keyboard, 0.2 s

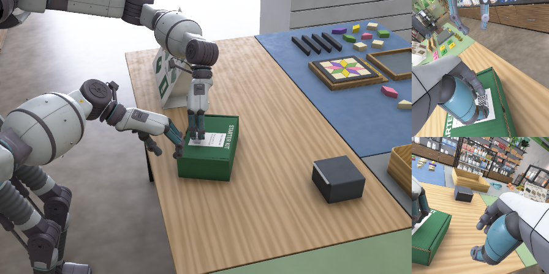R -136 754 1013, 29 95 13, 92 -24 -29, 40, tips 21 28 153, 30 88 155, 6 88 155. L -62 829 1215, -4 100 -1, -2 1 100, 25, tips 21 -35 153, 30 -81 155, 5 -81 155. Base. Camera 941, -2 58 82, 100 4 0

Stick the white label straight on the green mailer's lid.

L> a1 f11 w1 x1
